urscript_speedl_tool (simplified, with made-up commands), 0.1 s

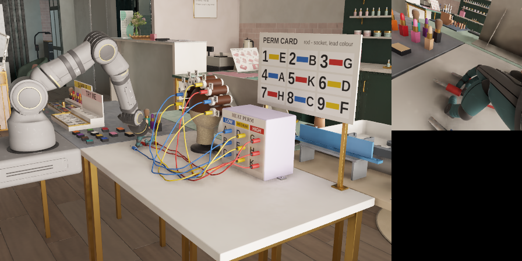R -214 487 1650, -28 88 38, 76 -3 64, 11, tips 14 23 90, 15 56 92, 6 37 62. Base. Camera 486, 0 25 97, 100 0 0

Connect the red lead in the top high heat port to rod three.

speedl(in_tool([-0.001, -0.001, 0.004, 0.00, 0.00, 0.00]), a=5)
rq_move(242)
set_thumb([0.000, 0.000, 0.000])
set_index([0.000, 0.000, 0.000])
set_middle([0.000, 0.000, 0.000])
set_base([0.000, 0.000, 0.00])
